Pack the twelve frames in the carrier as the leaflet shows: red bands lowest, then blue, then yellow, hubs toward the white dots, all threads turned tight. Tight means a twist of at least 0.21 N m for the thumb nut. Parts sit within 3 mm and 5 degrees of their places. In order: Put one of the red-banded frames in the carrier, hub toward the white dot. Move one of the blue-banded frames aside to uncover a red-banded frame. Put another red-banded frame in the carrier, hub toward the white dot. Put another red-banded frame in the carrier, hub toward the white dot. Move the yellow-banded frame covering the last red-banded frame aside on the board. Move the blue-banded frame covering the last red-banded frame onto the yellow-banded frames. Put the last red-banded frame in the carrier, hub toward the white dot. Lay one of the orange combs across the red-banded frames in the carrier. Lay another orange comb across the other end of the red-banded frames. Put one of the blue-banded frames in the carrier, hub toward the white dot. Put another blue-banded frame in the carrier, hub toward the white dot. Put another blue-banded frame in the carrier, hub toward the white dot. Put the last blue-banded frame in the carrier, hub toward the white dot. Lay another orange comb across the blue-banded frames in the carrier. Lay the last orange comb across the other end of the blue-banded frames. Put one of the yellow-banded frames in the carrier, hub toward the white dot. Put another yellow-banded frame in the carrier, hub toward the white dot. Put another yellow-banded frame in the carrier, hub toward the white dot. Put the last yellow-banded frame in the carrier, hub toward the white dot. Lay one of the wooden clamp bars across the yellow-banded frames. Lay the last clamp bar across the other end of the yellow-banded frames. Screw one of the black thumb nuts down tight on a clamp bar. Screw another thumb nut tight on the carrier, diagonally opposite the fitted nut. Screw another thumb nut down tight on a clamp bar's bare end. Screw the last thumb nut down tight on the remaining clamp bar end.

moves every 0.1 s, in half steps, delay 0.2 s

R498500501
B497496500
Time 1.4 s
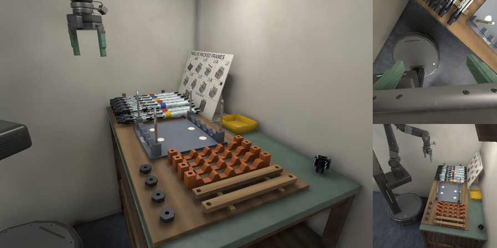C522 R413515442500600500593500463110e340414405

B490487500
R501498496 B481474500
B473464500
B468457500
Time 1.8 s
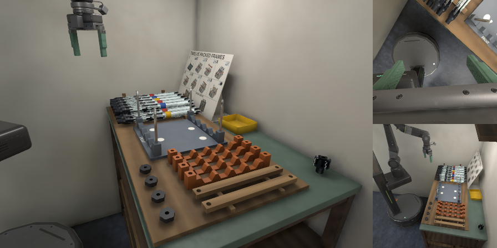C522 R417515437500600500593500464110e343414399

B467456500
B469459500
B475466500
B483476500
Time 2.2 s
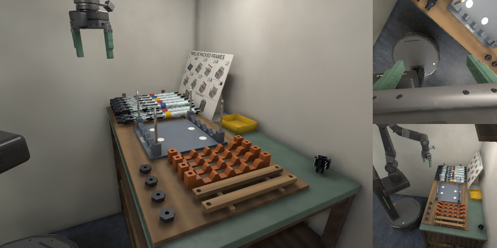C522 R430515416500600500593500463110e356414379

B492489500
hold
hold
hold
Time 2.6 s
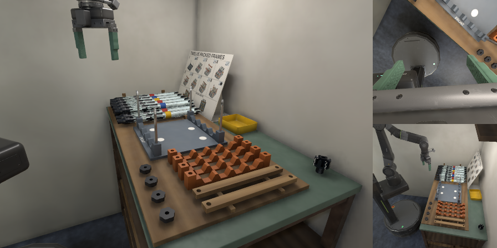C522 R433515410500600500593500464110e360414372

hold
hold
hold
R504500514500488500460
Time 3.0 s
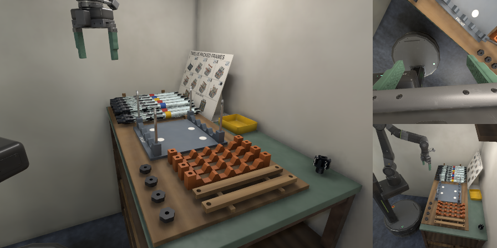C522 R434515410500600500593500463110e360414373

R509504533500472500460
R518514561500448500460
R527524588500426500500
R535540611500410500500
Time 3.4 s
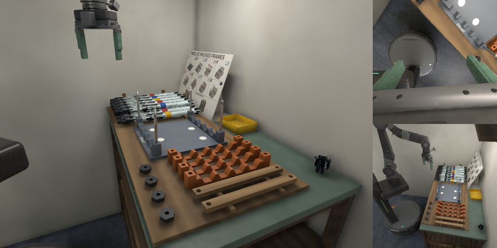C522 R436516417500600500599500485110e364416377

R538554622502398499500
R539566626502394499500
R539572626502394499460
R539576624502394499467
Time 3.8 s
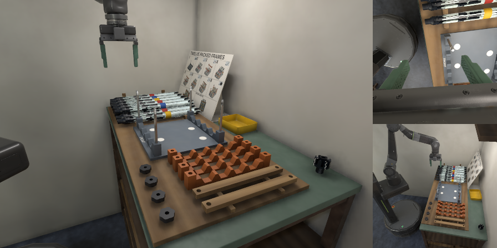C522 R444528443499600499583501556070e379423397

R539576624502394499500
R539576624504394499500
R538574622504396499500
R534572605502410499500
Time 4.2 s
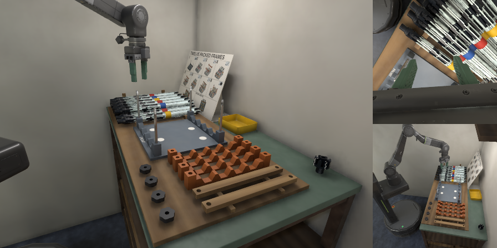C522 R453545471499600499517501599042e392440419

R526570584502428499500
R516560554502452499500
R509546527503474497500
R503530510
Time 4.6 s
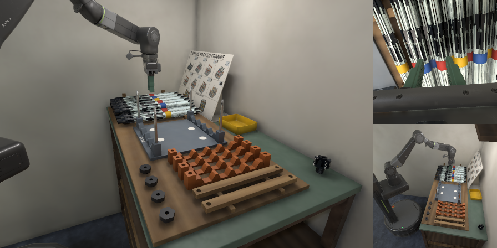C522 R459560489499600499463501593037e399458434

R500516500502498499500
R498508499
hold
hold
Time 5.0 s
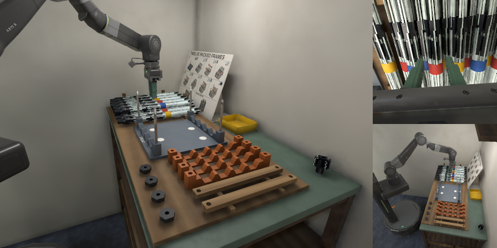C522 R460565490500600500459500591037e400461436

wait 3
R498496499
hold
R498496499
hold
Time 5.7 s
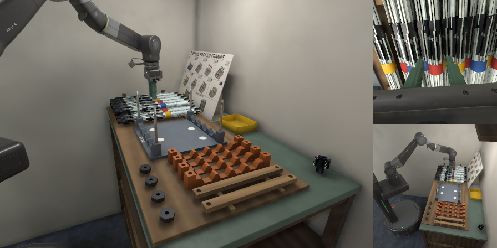C522 R460565490500600500459500591037e400460435

hold
R498508499
R499518498
R499528498
R499532498
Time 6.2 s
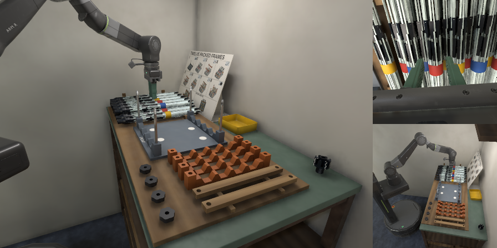C522 R460567490500600500459500591037e400461436

R498530499
R498522499
R498512499
R498506499
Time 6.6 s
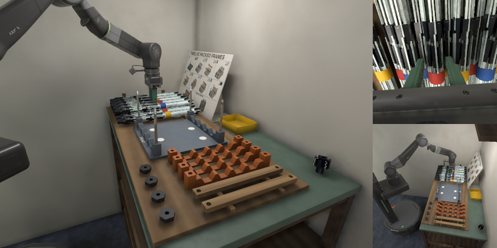C522 R460573490500600500459500591037e402464438

hold
hold
R498498499500500500463
hold
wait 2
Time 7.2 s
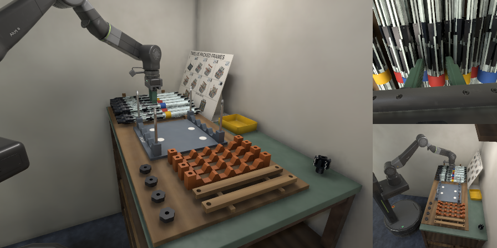C522 R460574490500600500459500591037e402465438

hold
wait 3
R499482498
R499460498
R498428501
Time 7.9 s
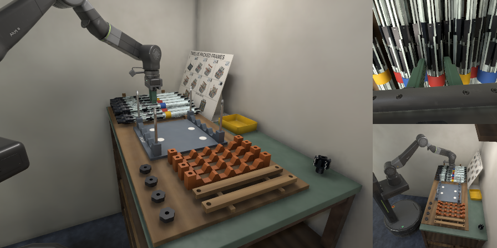C522 R460574490500600500459500591031e402464438

R499404498500504500500
R505390486500516500500
R513388470500530500500
R522398449500552500500
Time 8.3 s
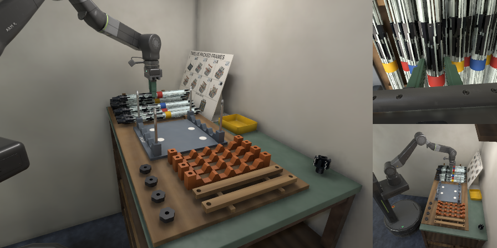C522 R460557490500600500461500592031e398456432

R529418430500572500500
R533448419498584501500
R536474416498588501500
R537492414500590500500
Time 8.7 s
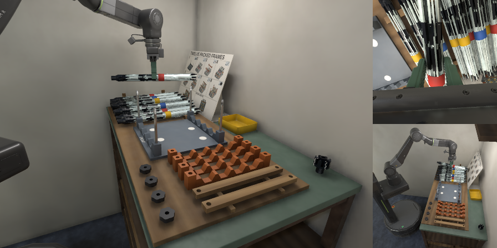C522 R466538478500600501505499600031e398446421

R537498414500592500500
R537498414500592500500
R537498414498592501500
R537496414498590499500
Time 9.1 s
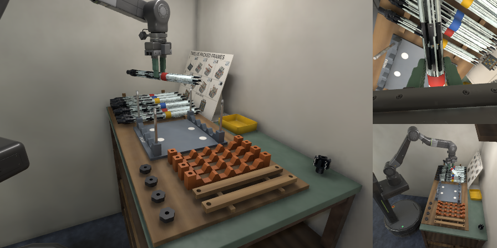C522 R474536459500600501568500573031e402442412

R537496414499590498500
R535496414500592500500
R535500414500592500500
R537504414500590500500
